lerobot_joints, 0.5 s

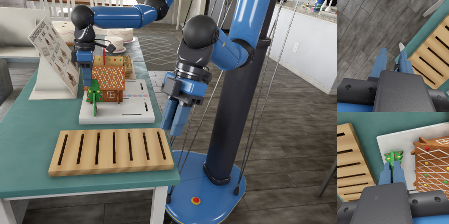R joints -26 31 62 0 -94 36, 566 20 155, 0 0 -100, -17 -99 0, 7. L joints 35 -1 117 0 -96 -18, 413 448 217, 28 19 -94, 31 -94 -10, 26. Torso joints 782. Base. Camera 625 903 549, -35 -79 -50, -93 35 9
{"right_j1.pos": -25.8, "right_j2.pos": 31.5, "right_j3.pos": 62.1, "right_j4.pos": 0.1, "right_j5.pos": -93.8, "right_j6.pos": 35.7, "right_grip.pos": 7, "left_j1.pos": 35.0, "left_j2.pos": -1.3, "left_j3.pos": 117.2, "left_j4.pos": 0.1, "left_j5.pos": -96.1, "left_j6.pos": -17.5, "left_grip.pos": 28, "t1.pos": 781.9, "forward.pos": 0.0, "left.pos": 0.0, "turn_left.pos": 0.0}

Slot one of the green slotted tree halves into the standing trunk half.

{"right_j1.pos": -25.8, "right_j2.pos": 31.7, "right_j3.pos": 60.3, "right_j4.pos": 0.1, "right_j5.pos": -92.1, "right_j6.pos": 35.7, "right_grip.pos": 8, "left_j1.pos": 35.0, "left_j2.pos": -1.3, "left_j3.pos": 117.2, "left_j4.pos": 0.1, "left_j5.pos": -96.1, "left_j6.pos": -17.5, "left_grip.pos": 28, "t1.pos": 781.9, "forward.pos": 0.0, "left.pos": 0.0, "turn_left.pos": 0.0}
